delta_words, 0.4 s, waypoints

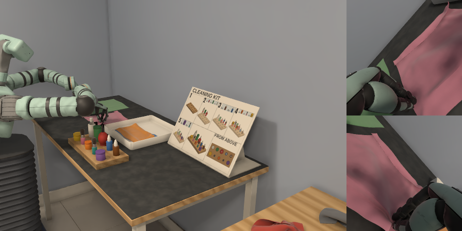R -388 621 1774, 0 100 0, 82 0 57, 0, tips 11 32 104, 19 38 104, 3 41 105. L -496 620 1937, 0 100 0, -82 -1 -57, 0, tips 12 -39 104, 20 -40 105, 3 -39 105. Base. Camera 1461, 0 32 95, 100 0 0

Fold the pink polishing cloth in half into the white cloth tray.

R up 10t503513496i497492497m500496498 L up 10 tipaway 1t501503500i498498500m500498500 B501500500
